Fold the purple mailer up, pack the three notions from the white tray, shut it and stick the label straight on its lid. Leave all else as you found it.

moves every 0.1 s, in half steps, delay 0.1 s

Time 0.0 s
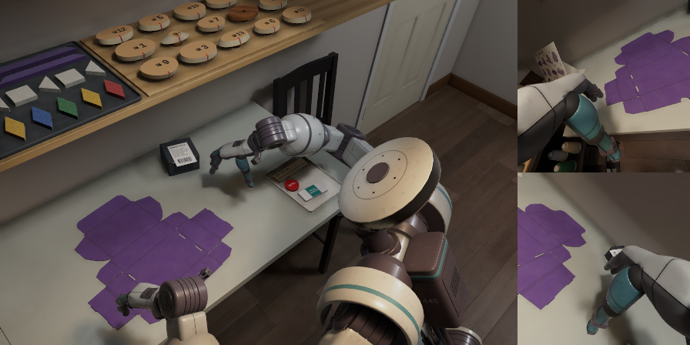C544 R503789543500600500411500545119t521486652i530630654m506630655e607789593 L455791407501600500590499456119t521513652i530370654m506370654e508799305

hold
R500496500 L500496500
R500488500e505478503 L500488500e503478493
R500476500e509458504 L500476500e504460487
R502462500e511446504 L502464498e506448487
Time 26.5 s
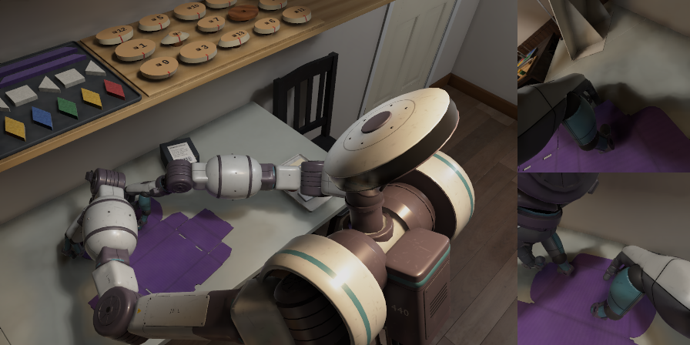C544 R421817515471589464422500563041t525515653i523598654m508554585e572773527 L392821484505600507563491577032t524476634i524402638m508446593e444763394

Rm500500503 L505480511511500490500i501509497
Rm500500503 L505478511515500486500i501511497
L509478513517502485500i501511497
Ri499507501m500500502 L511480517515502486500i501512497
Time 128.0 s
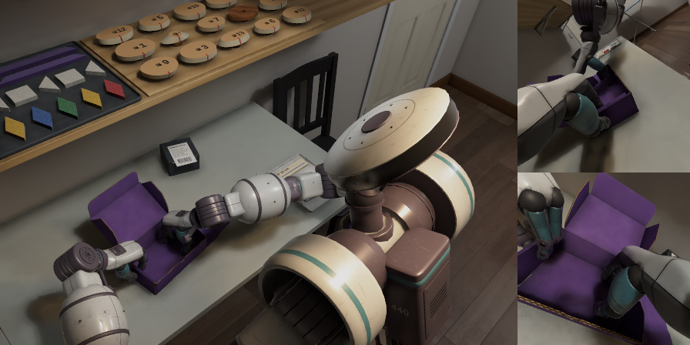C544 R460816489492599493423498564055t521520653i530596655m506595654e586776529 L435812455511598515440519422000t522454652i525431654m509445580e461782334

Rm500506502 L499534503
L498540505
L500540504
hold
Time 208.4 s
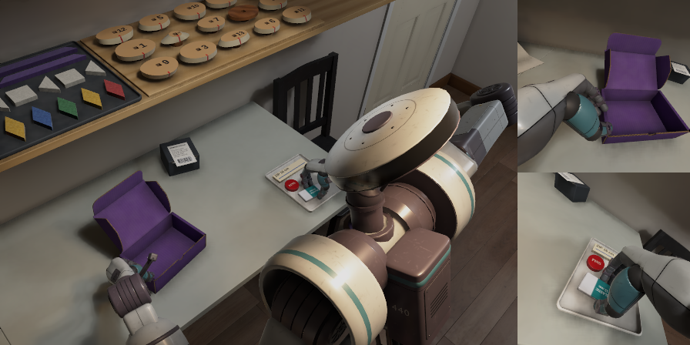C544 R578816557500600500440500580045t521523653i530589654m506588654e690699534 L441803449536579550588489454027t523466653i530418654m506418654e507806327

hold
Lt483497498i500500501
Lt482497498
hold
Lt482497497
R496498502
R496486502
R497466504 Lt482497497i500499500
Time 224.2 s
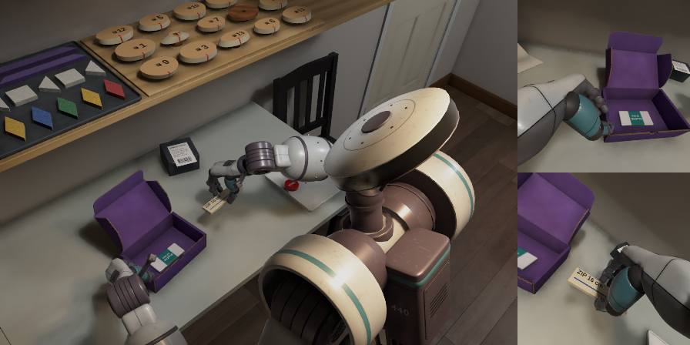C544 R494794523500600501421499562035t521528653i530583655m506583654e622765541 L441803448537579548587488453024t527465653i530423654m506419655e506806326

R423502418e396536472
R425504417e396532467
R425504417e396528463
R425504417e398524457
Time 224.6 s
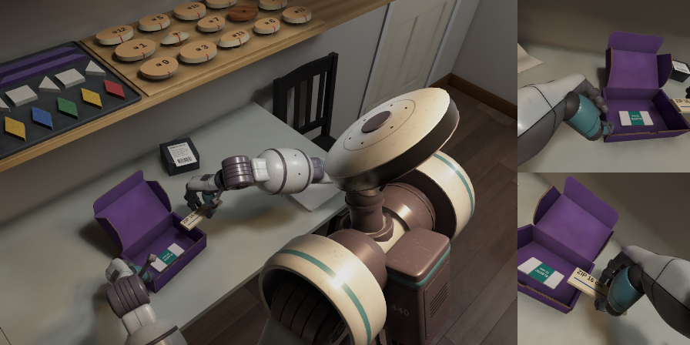C544 R478794506500600501420499560035t521528653i530583655m506583654e600773535 L441803448537579548587488453024t527465653i530423654m506419655e506806326

R425506417e401520454
R425506417e403516450
R428512420e414514449
R447538439e446518455
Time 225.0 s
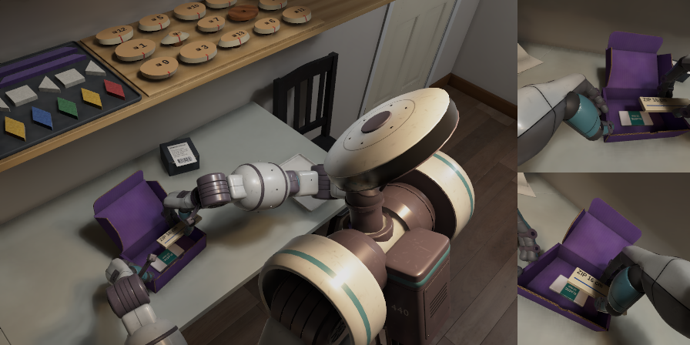C544 R462795488500600501420499561035t521528653i530583655m506583654e578777526 L441803448537579548587488453024t527465653i530423654m506419655e506806326

R467564465e483524466
R485576488e510526479
R496570500e521522487
R498554505e521516494
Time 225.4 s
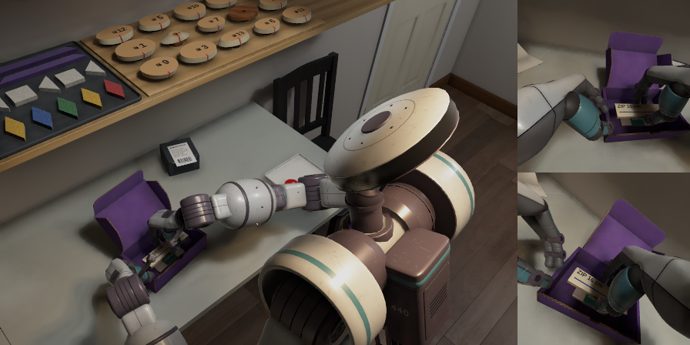C544 R454805478500600501420500560035t521528653i530583655m506583654e571781518 L441803448537579549587488453024t527465653i530423654m506419655e506806326

R499538503e515510495
R499520503e508506498
R499510503e504502500
hold
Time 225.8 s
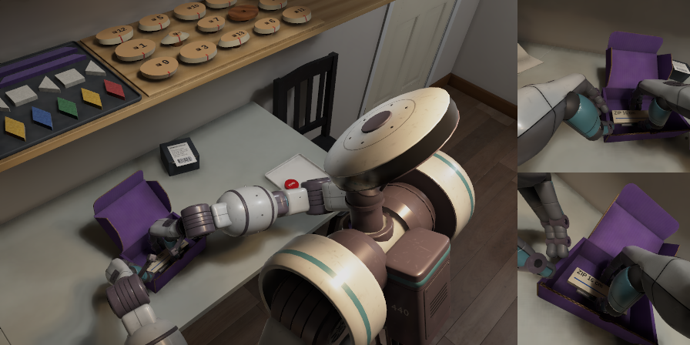C544 R454813479500600501420499560035t521528653i530583655m506583654e574783517 L441803448537579549587488453024t527465653i530423654m506419655e506806326

hold
Rt501510499i499494499m500496499
Rt500503500i500498500m500499500
Rt500499500i500501500m500501500
hold
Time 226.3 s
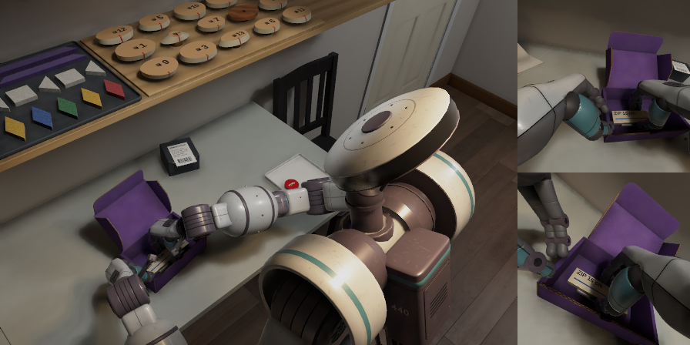C544 R455813479500600501420499560037t521526653i530585655m506584655e574783517 L441803448537579549587488453024t527465653i530423654m506419655e506806326

Rt500499500i500501500m500501500
Ri500501500m500501500
Rt500497500i500503500m500503500
Rt500495500i500507500m500507500
Rt500496500
Rt500499500
Rt500502500
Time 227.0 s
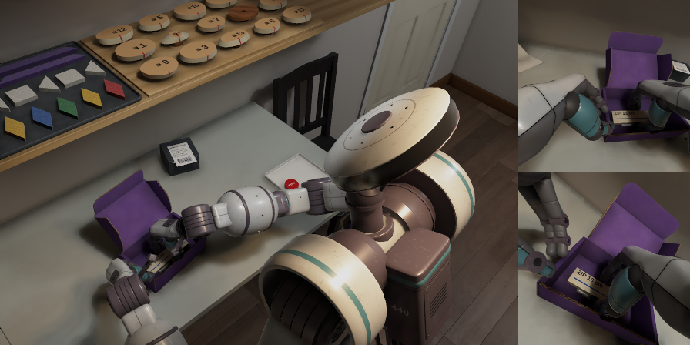C544 R455814479500600501420499560048t521522653i530591655m506591655e574783517 L441803448537579549587488453024t527465653i530423654m506419655e506806326

hold
R496498502
R496480502
R499458503
R500430504
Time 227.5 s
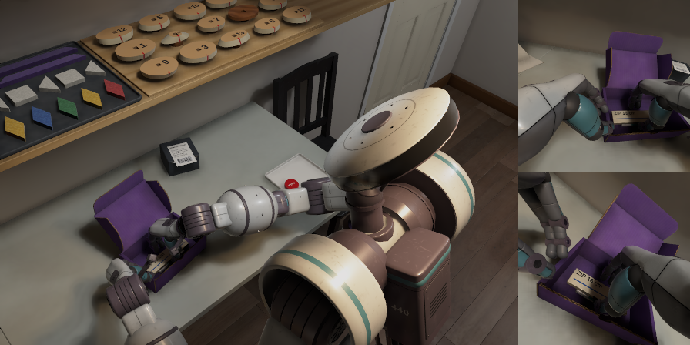C544 R454812479500600501420499560048t521524653i530592655m506592655e574783517 L441803448537579549587488453024t527465653i530423654m506419655e506806326

R505418511t500499500i500501500m500501500e480472522
R527438536t500497500i500503500m500504500e512472537
R551470566t500499500i500501500m500501500e555480546
R566490583t500496500i500503500m500503500e582486548
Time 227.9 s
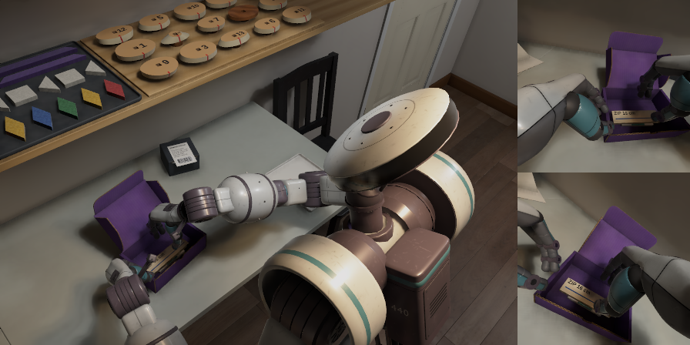C544 R457797481499600501420499560050t521523653i530593655m506593655e572778522 L441804448537579549587488453024t528465653i530423654m506419655e506806327

R567496585t500499500i500501500m500501500e591484546
R566500583t500496500i500504500m500504500e592482545
R566498583t500494500i500506500m500506500e593478543
R569500584e598476538
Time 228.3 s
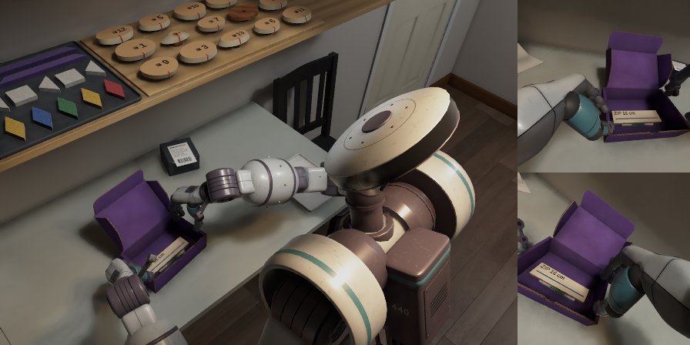C544 R471795498499600501420499560055t521520653i530596655m506596655e591775532 L441803448537579549587488453024t527465653i530422654m506419655e506806326

R570500581e599470533
R573504578499498498500e605466530
R575506574499496498500e607462526
R580512569497494499500e615458523
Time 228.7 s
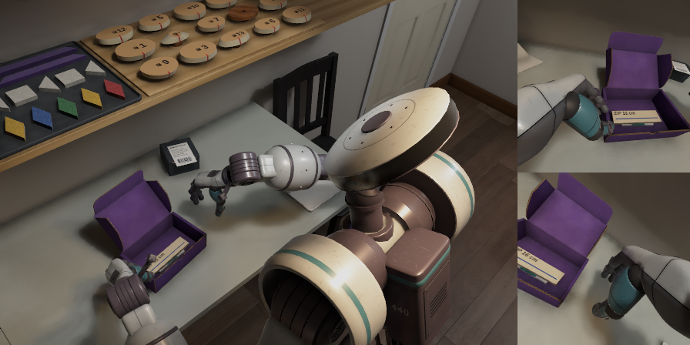C544 R487794515499600501420499560065t521515653i530601655m506601655e612769539 L441803448537579549587488453024t527465653i530422654m506419655e506806326

R583512566497492499500
R584514565500492500500
R583516563500492500500
R585516562499492498500
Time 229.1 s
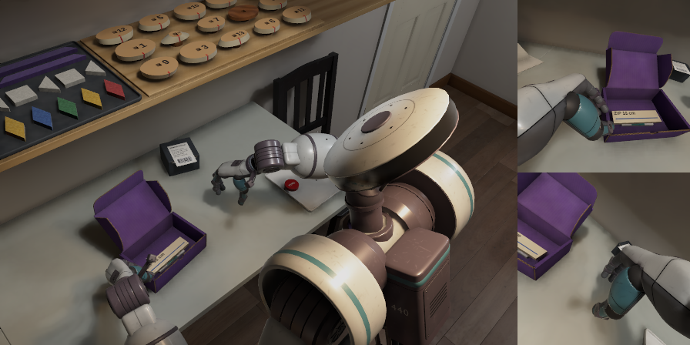C544 R505796528499600501417499555066t521515653i530601655m506601655e637759543 L441803448537579549587488453024t527465653i530422654m506419655e506806326

R585516562499490498500e610420501
R585516562500490500500e605412499
R585516562498492501500
R587518561497492499500
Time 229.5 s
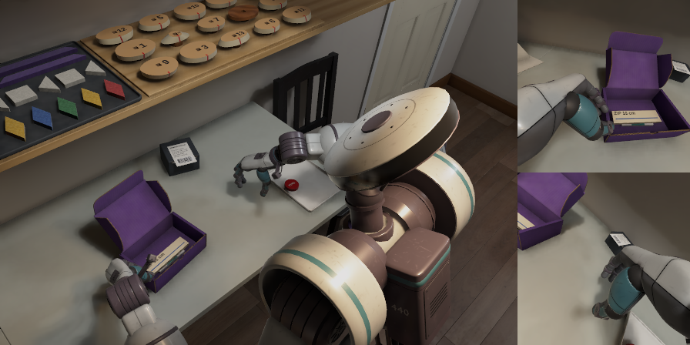C544 R523798541500600501413499549066t521515653i530601655m506601655e660743543 L441803448537579549587488453024t527465653i530422654m506419655e507806326

R586512564500492500500
R585516562500490500500
R584516561497490499500
R581516558497492499500
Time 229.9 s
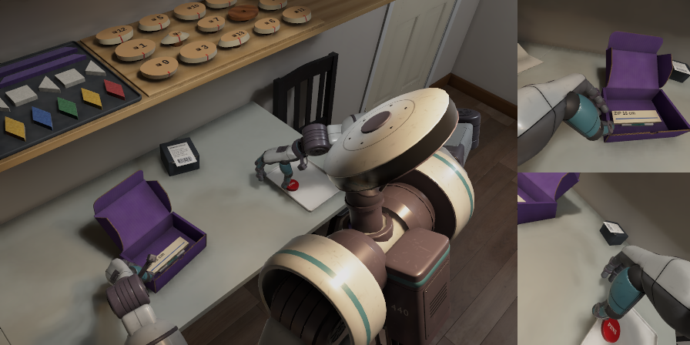C544 R542801553499600501410499543066t521515653i530601655m506601655e678724540 L441803448537579549587488453024t528465653i530422654m506419655e506806326

R571512552499494498500
R553512538500496500500
R531508527500496500500
R514506515
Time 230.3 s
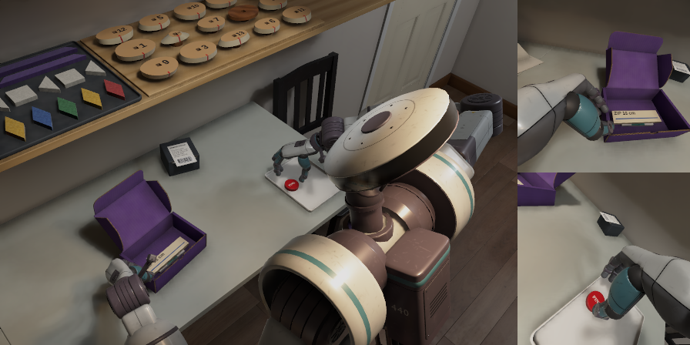C544 R557803564499600501408499539066t521515653i530601655m506601655e686709537 L441803448537579549587488453024t528465653i530422654m506419655e506806326

hold
hold
hold
R499522503
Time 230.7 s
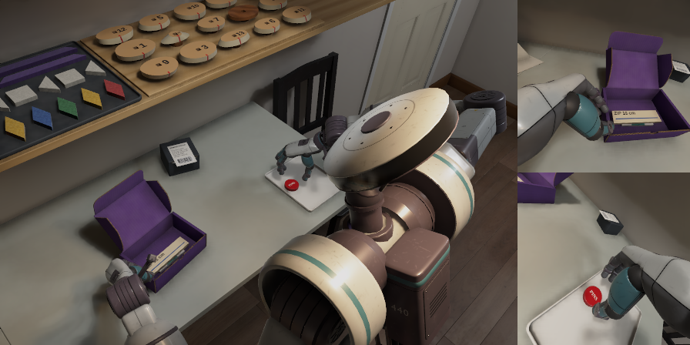C544 R559804565499600501407499538066t521515653i530601655m506601655e687707537 L441803448537579549587488453024t528465653i530422654m506419655e506806326

R500544504
R502552504
R500546504
R499540503
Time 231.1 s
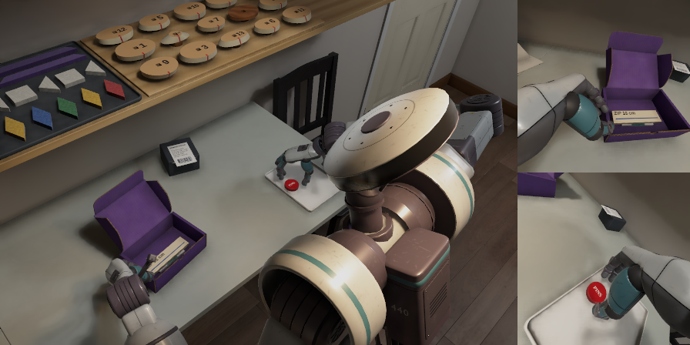C544 R559811566500600500407499538066t521515653i530601655m506601655e686710537 L441803448537579549587488453024t527465653i530422654m506419655e506806326

R499534503
R496520502
R498514501t500504500i500499500m500498500
Rt501508500i500495500m500495500
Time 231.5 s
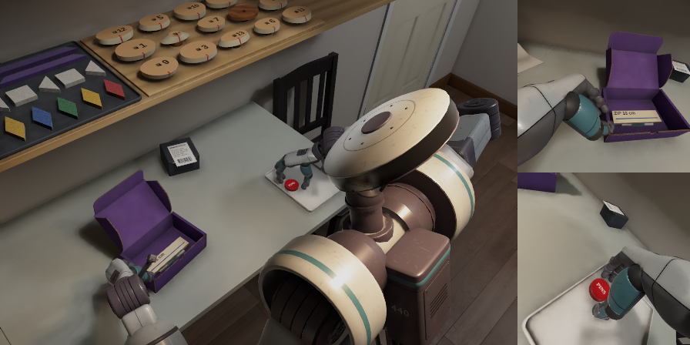C544 R559815566500600501407499538066t521514653i530601655m506601655e685714537 L441803448537579549587488453024t528465653i530422654m506419655e506806327

Rt501511500i500492500m500491500
Rt501513500i500488500m500489500
Rt501512500i500488500m500489500
Rt501512500i500493500m500495500
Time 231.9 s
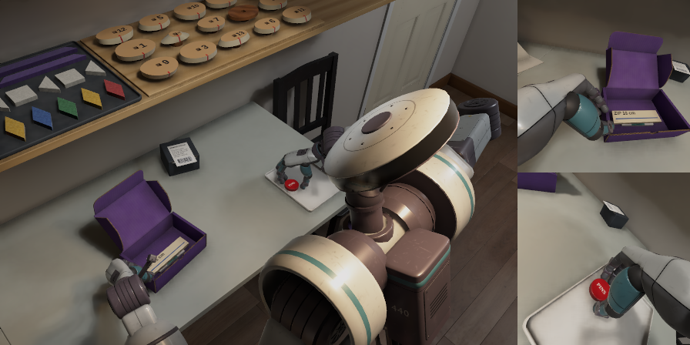C544 R559815566500600500407500538052t521520654i530594655m506591655e685714537 L441804448537579549587488453024t528465653i530422654m506419655e506806327

Ri500494500m500496500
Rt501501499i500496499m500499500
Rt501505498i500493498m500498499
Rt501509498i500490498m500497499
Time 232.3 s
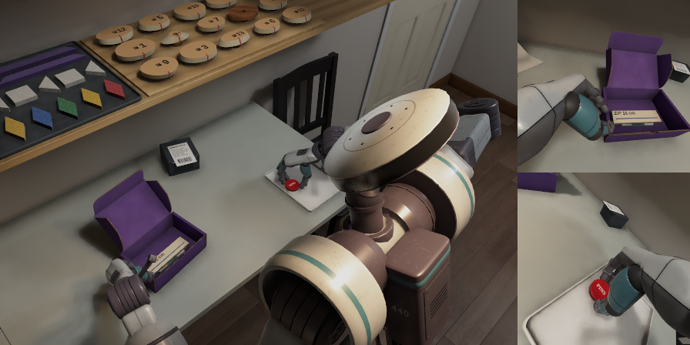C544 R559815566500600500407500538045t521522654i530591655m506586655e685714537 L441804448537579549587488453024t528465653i530422654m506419655e506806327

Rt501512498
R499512503
Rt501513499i499491499m500498500
Ri499490499
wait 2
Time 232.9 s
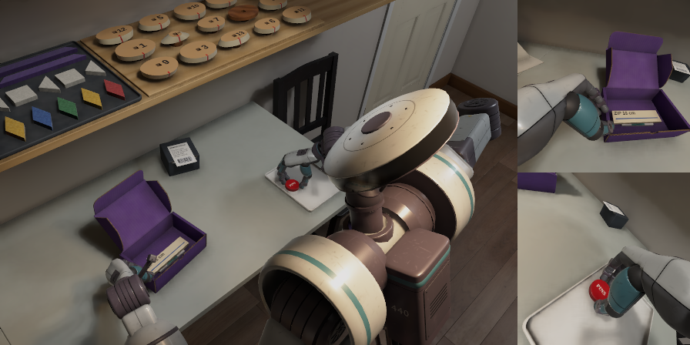C544 R559815566499600500407499538043t521523653i530589655m506584654e685714537 L441804448537579549587488453024t528465653i530422654m506419655e506806327

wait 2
R499510503
R499500503
R499484503
R497462504i500490498m500497499
R496448502
R498454501
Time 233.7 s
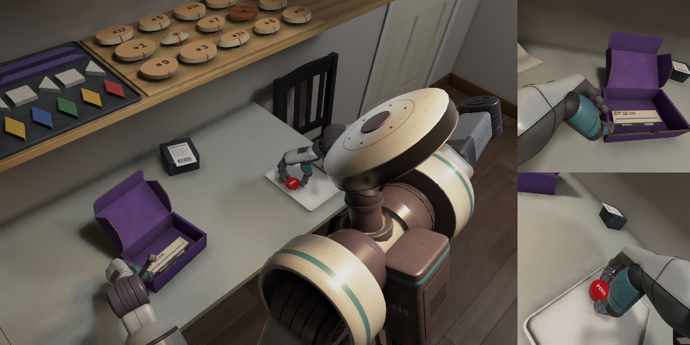C544 R559811566499600501407499538043t521523653i530590655m505584654e686711537 L441803448537579549587488453024t527465653i530422654m506419655e506806326

R498468501
R499484503
hold
hold
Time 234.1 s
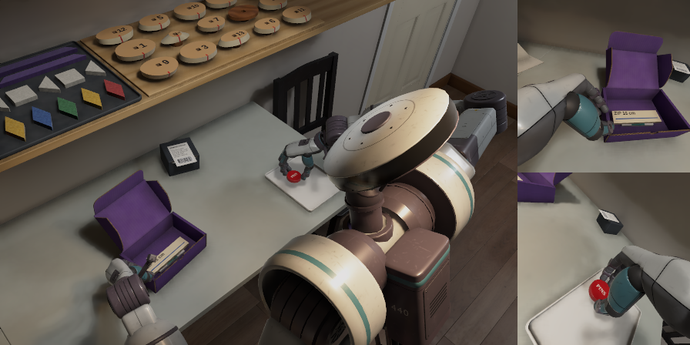C544 R559804566500600501407499538043t521523653i530589655m505584654e687706536 L441803448537579549587488453024t528465653i530422654m506419655e506806327

hold
R487484497
R474468488
R448470468500504500500
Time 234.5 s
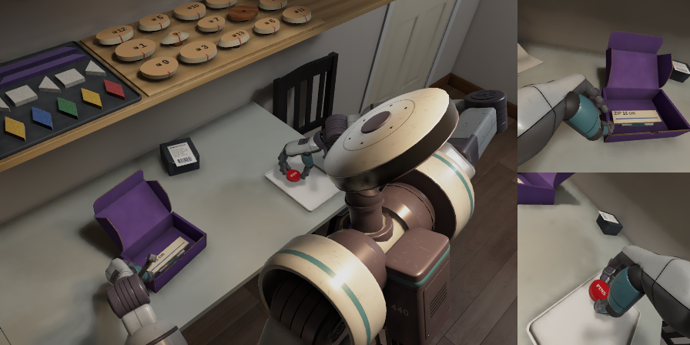C544 R558801565499600501407499538043t521523653i530589655m505583654e687706536 L441803448537579549587488453024t527465653i530422654m506419655e506806326

R423486449499510498500
R408494441499512498500e446594523
R404494443500510500500e435598522
R405494440500508500500e427598519
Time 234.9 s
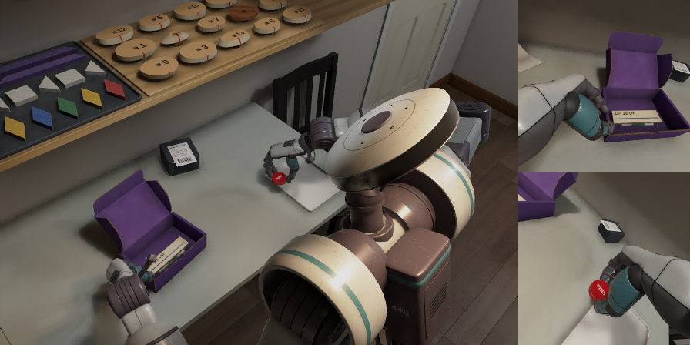C544 R543797554500600500410500544043t521523653i530589655m505583654e680719539 L441803448537579549587488453024t527465653i530422654m506419655e506806327

R406496438500510500500e417602517
R407496439500510500500
R407496439500508500500
R407494439500508500500
